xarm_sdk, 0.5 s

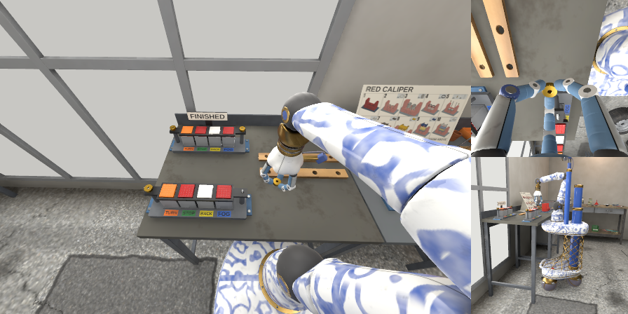R 292 20 996, 0 -1 -100, -84 53 -1, 19, tips 0 -16 146, 14 9 146, -17 10 146. Base. Head 0 50. Camera 17 151 1440, 64 0 -77, 0 -100 0
arm.set_servo_cartesian([291.9, 20.1, 996.1, -179.6, -0.6, -122.3])
arm.set_gripper_position(112)
arm.move_thumb(0.0, -15.7, 146.1)
arm.move_index(14.2, 8.8, 146.0)
arm.move_middle(-16.9, 9.9, 146.1)
base.move(0.0, 0.0, 0.0)
head.move(0.1, 50.1)

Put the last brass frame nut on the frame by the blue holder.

arm.set_servo_cartesian([275.7, 118.9, 1003.3, -180.0, -0.2, -104.5])
arm.set_gripper_position(25)
arm.move_thumb(0.0, -3.0, 140.5)
arm.move_index(-0.4, 0.6, 138.2)
arm.move_middle(-1.0, 0.1, 137.3)
base.move(-0.1, -0.2, 0.0)
